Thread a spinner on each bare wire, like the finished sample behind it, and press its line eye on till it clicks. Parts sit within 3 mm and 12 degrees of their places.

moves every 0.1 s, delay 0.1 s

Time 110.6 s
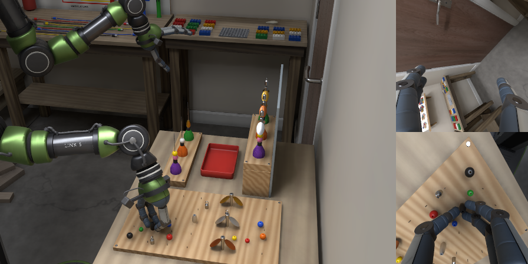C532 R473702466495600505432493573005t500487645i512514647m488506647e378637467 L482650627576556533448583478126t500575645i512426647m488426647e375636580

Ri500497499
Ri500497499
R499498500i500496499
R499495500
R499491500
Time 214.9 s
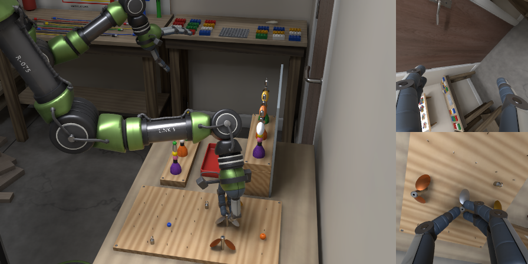C532 R520696468498600507474493596004t500489645i512511647m488508647e430633473 L482650627576556533448583478126t500575645i512426647m488426647e374636580

Rt500502499i500497499m500500499
Rt500504499m500500499
hold
Rt500502499
R499498500
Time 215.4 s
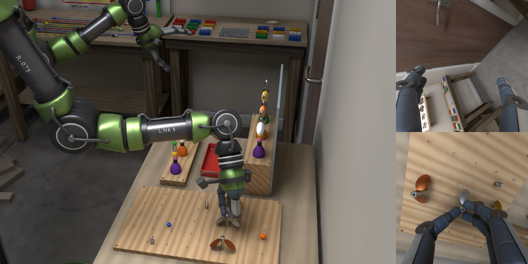C532 R520696468498600507474493596002t500490645i512511647m488506646e430633473 L482650627576556533448583478126t500575645i512426647m488426647e374636580

R499496500
R499495500
R499496500
R499493500
R499487500
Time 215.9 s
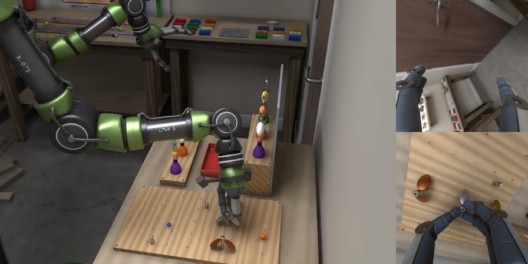C532 R520695468498600507474493596002t500490645i512511647m488506646e430633473 L482650627576556533448583478126t500575645i512426647m488426647e374636580

R498479501
R498473501
R496468504500498500500
R494466509500496500500
R490466514500491500500
